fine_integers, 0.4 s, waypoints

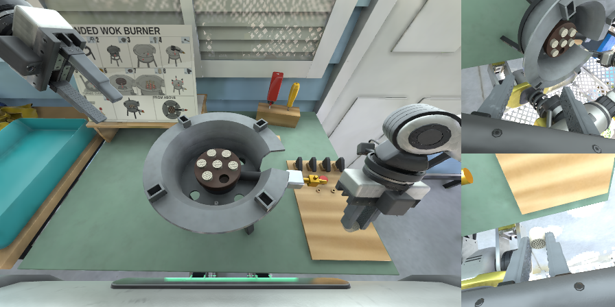R 201 -262 152, -37 2 -93, -4 -100 0, 20. L 349 225 333, -33 -59 -73, 0 -78 63, 62. Base. Head 0 52. Camera 115 0 496, 62 0 -79, 0 -100 0
20084,-26205,15163,-30743,674,5882,2045,34926,22495,33349,24351,-1430,-4175,6224,0,0,0,4,9082

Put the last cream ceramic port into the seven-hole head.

23160,-17750,26333,-30657,1169,6006,41,34939,22507,33347,24352,-1430,-4173,6224,2,7,4,24,9063
